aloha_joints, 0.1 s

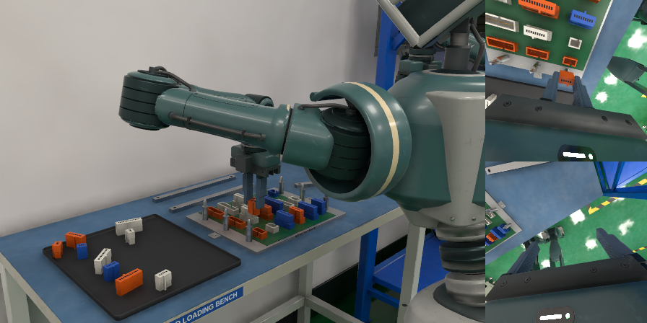R joints 120 74 -92 111 -72 112 -132, 363 -357 272, -1 0 -100, -13 -99 0, 110. L joints 106 49 -108 125 -85 79 -5, 365 172 100, 0 0 -100, -98 -20 0, 27. Torso joints 335. Base. Camera -439 720 483, 81 -52 -29, -54 -84 1
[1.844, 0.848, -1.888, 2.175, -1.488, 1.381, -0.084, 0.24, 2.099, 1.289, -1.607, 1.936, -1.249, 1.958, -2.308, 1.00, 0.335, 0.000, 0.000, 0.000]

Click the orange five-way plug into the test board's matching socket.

[1.801, 0.807, -1.902, 2.173, -1.533, 1.346, -0.053, 0.00, 2.098, 1.289, -1.607, 1.936, -1.249, 1.957, -2.309, 1.00, 0.335, 0.000, 0.000, 0.000]
